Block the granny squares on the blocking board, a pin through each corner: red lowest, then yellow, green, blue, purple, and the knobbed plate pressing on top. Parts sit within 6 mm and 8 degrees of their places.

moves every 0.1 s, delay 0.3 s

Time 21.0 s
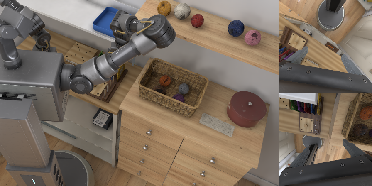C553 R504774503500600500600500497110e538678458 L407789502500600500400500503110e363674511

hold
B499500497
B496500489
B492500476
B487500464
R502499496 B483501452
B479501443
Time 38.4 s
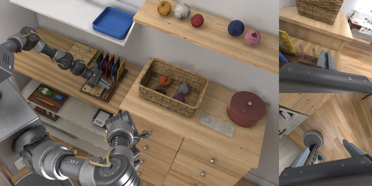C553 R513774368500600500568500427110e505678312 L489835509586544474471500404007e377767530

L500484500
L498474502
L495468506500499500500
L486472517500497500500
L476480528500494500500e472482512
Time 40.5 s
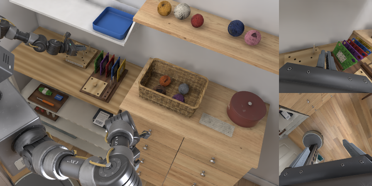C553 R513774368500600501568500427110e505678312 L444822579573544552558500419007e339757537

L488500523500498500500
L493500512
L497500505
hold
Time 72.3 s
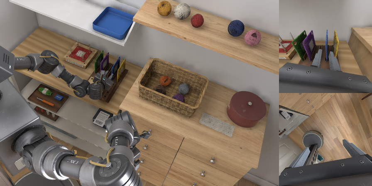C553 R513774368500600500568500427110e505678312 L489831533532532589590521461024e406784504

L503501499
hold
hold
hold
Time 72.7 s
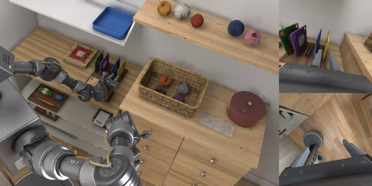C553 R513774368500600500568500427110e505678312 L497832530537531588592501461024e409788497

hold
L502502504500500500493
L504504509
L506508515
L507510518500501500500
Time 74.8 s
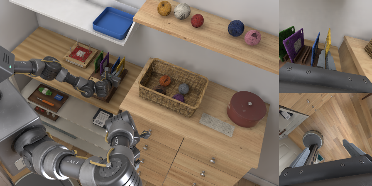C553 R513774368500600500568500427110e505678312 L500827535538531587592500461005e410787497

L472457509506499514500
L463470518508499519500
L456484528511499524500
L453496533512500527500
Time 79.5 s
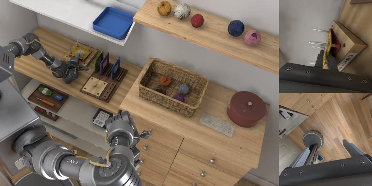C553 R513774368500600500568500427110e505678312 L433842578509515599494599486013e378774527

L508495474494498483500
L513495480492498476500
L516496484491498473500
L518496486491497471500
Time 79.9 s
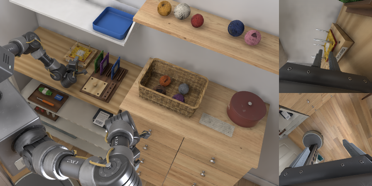C553 R513774368500600500568500427110e505678312 L433840568509517598502599483024e378772528

L519496485490497471500
L519495484490498471500
L520494483491498470500e508500496
L522493482491498471500
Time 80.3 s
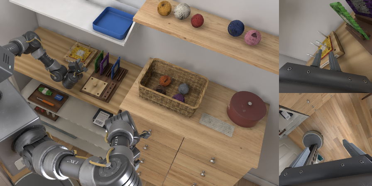C553 R513774368500600500568500427110e505678312 L439838561514525596537589472024e379772528

L524492482491498471500
L526491482491498471500
L525492483491497471500
L522493486490497472500
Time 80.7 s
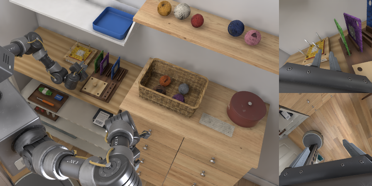C553 R513774368500600500568500427110e505678312 L447836554522531593569563463024e381772527

L518494489491498473500
L513496492492498476500
L510497494494499480500
L506499497496499487500
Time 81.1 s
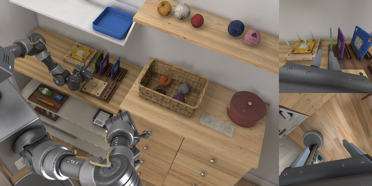C553 R513774368500600500568500427110e505678312 L457833548531533589588527460024e386772525

L504499499498500492500
L501500500499500497500
L500500500
hold
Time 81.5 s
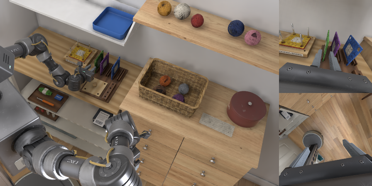C553 R513774368500600500568500427110e505678312 L460832546537531588592501461024e388771524

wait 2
L502502504500500500493
L504505509
L506508515
L507510518
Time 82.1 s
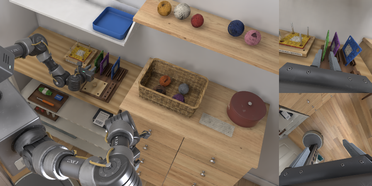C553 R513774368500600500568500427110e505678312 L460832546537531587592500461024e388771524

L507510518e490520493
L506509516
L504506510501500500500
L502503506501500500483
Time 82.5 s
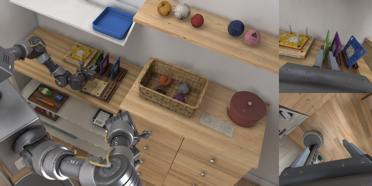C553 R513774368500600501568500427110e505678312 L463835551537531587592500461017e385777523

hold
hold
L500500500
L500499500
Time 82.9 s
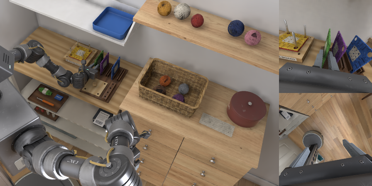C553 R513774368500600501568500427110e505678312 L465838555537530588592500461017e383781521

L499494497
L498486494
L496476490500500501500
L494468489501500502500
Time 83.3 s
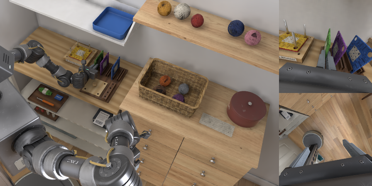C553 R513774368500600500568500427110e505678312 L465838555537530588592500461005e383781521

L490467492504500509500
L488469497507499517500
L487475503510499524500
L487480508511500527500
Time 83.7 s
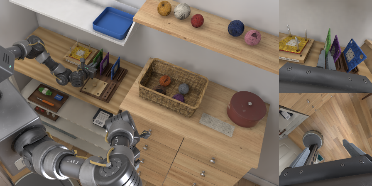C553 R513774368500600500568500427110e505678312 L463830552537531588592501461005e384774525

L485485511512500529500
L483487514512500529500
L481489516512500529500
L479492519512500529500
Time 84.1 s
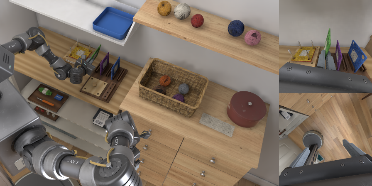C553 R513774368500600500568500427110e505678312 L458819552528529591587531463005e385764529

L476498524512500528500
L472504529512500528500
L470510532512499528500
L471515532512500528500
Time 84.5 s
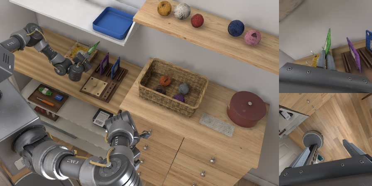C553 R513774368500600500568500427110e505678312 L451815558518523596567568471005e383760531

L474518529511500527500
L478518524511500526500
L484515518509500523500
L490512512507500518500
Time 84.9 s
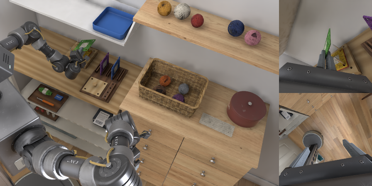C553 R513774368500600500568500427110e505678312 L440818570511512599536592485005e380759532

L494508507504500512500
L497505503503500506500
L499501501501500502500
L500500500
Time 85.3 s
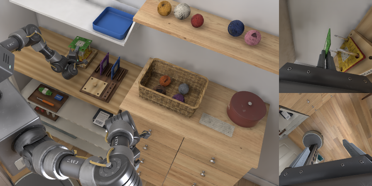C553 R513774368500600500568500427110e505678312 L434824579510502600506600498005e380762531

hold
hold
hold
L499504500
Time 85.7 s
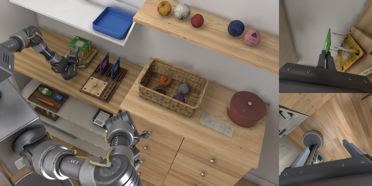C553 R513774368500600500568500427110e505678312 L433826579509500600500600500005e381764530

L499509500501500500500
L499514500
L500517500500500501500
L500520500496500502500
L500522500492500503500
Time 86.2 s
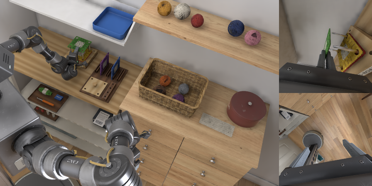C553 R513774368500600500568500427110e505678312 L433827580509500600500600500005e381765530

L499521500490500504500
L500519500491500504500e487512498
L500513500493500503500
L499508500
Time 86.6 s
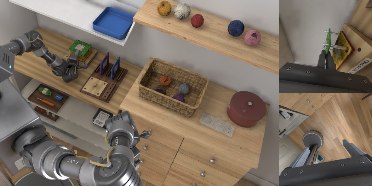C553 R513774368500600500568500427110e505678312 L433834580509504599498600496005e381770528

hold
hold
hold
L500500500500500500510
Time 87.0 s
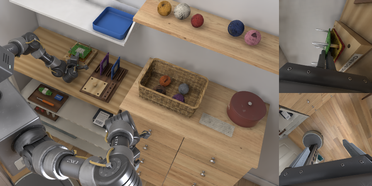C553 R513774368500600500568500427110e505678312 L433840580509514599494599486005e377773528

L500500500500500500508
hold
hold
L500500499
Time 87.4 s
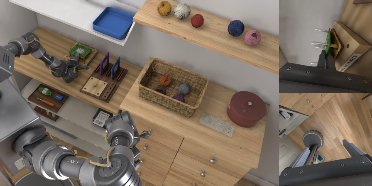C553 R513774368500600500568500427110e505678312 L433840580509514599494599486008e377774528

L499499493
L499497485
L499496476
L500495469499500498511
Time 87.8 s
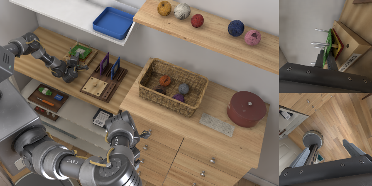C553 R513774368500600500568500427110e505678312 L433840579509514599494599486013e378774527

L506494467497499491500
L513493467494498483500
L522493469492498476500
L527492471491497472500
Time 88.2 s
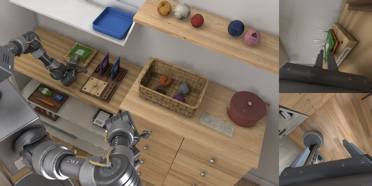C553 R513774368500600500568500427110e505678312 L433839570509515598495599485022e378772528

L532492472491497470500
L535493472490497470500
L540493472490498470500
L545492473490498470500
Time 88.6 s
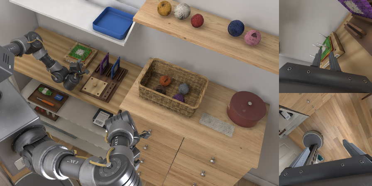C553 R513774368500600500568500427110e505678312 L441836558512522597528593475024e381771527

L548493475491498471500
L549494477491498471500
L548496479491498471500
L545498481490498471500e522515477
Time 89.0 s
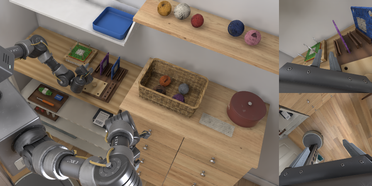C553 R513774368500600500568500427110e505678312 L457833547519529594563570465024e388773523

L541499483490498471500
L536500486491498472500
L530500490493498476500
L523501491494499481500
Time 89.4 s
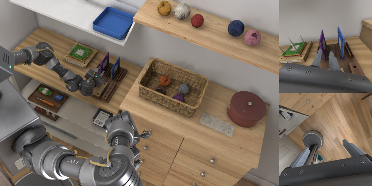C553 R513774368500600500568500427110e505678312 L476832539528532590585535461024e397778515

L514500495496500488500
L508501497498500493500
hold
hold
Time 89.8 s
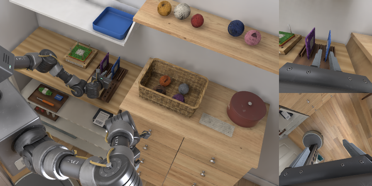C553 R513774368500600500568500427110e505678312 L487832534536531588592504461024e403783507

hold
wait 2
L502502504500500500493
L504504509
L506508515
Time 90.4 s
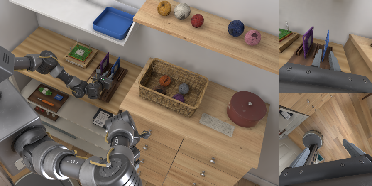C553 R513774368500600500568500427110e506678312 L488832534537531588592500461024e403784506

L507510518
L507511518
L506509516
L504507511
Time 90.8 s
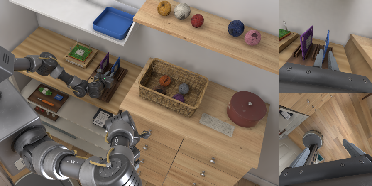C553 R513774368500600501568500427110e505678312 L490834538537531588592500461017e403786504

L503503506500501500483
hold
hold
hold
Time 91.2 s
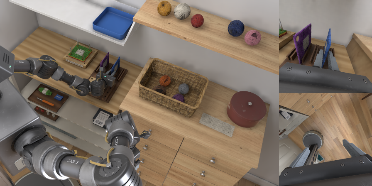C553 R513774368500600500568500427110e505678312 L492838544537531588592500461017e404789501

hold
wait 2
L499494497
L497487494
L496475491
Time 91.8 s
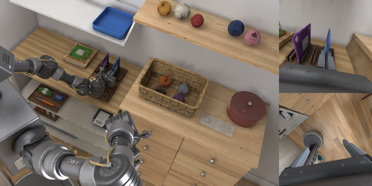C553 R513774368500600500568500427110e505678312 L492838544537531587592500461005e404789501

L494467489
L491459491502499504500
L487454496504499509500
L483452507507499516500
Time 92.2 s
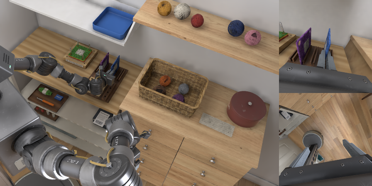C553 R513774368500600500568500427110e506678312 L491831541538531587592500460005e403786505

L477454515508500521500
L470463522510500525500
L464474527511500527500
L460488530512500528500
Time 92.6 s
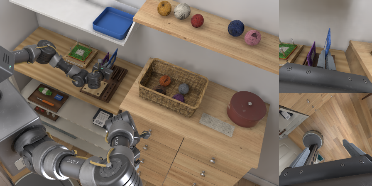C553 R513774368500600501568501427110e506678312 L486814541533530589591516461005e401774515

L459499531512500528500
L458510531512499527500
L457517532512499527500
L457521532511500527500
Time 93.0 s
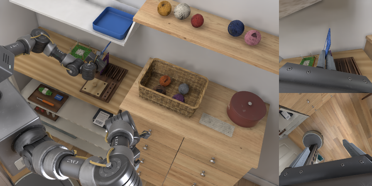C553 R513774368500600501568500427110e505678312 L472805551523527594578553466005e394764525

L457523532511500527500
L457524530511500527500
L458525529511500527500
L461523527511500526500
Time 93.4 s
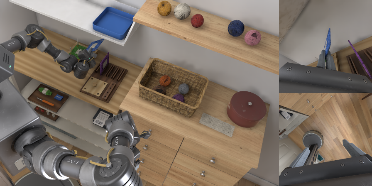C553 R513774368500600501568500427110e505678312 L455812564514518597553582477005e385761529

L467521523510500524500
L474516517508499521500
L481512512506499516500
L489507506504500510500
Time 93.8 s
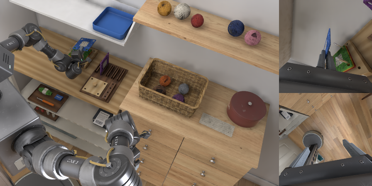C553 R513774368500600500568500427110e505678312 L440821575510506599520598492005e381761531

L495504503502500505500
hold
hold
hold
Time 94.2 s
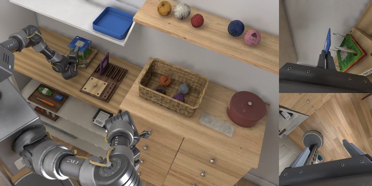C553 R513774368500600500568500427110e505678312 L433825579510500600501600500005e381763531

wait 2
L499504500
L499508499501501500500
L499513499
L500516500500500500500
L500519500496500502500
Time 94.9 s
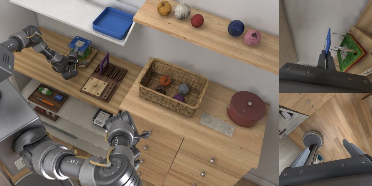C553 R513774368500600500568500427110e506678312 L433826580509500600500600500005e381764531

L500520500493500503500
L499519500491500504500
L500516500491500504500
L500511500493500503500
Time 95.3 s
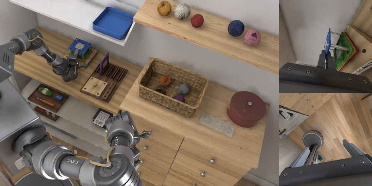C553 R513774368500600500568500427110e505678312 L433832579510501600499600499005e382768528

L500506500495500501500
L500502500
L500501500
hold
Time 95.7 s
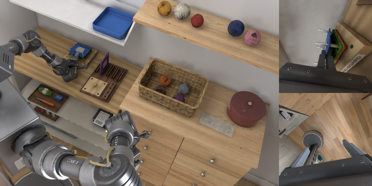C553 R513774368500600500568500427110e505678312 L433838580509513599494599488005e379771528

hold
hold
L500500500500500500510
L500500500500500500508
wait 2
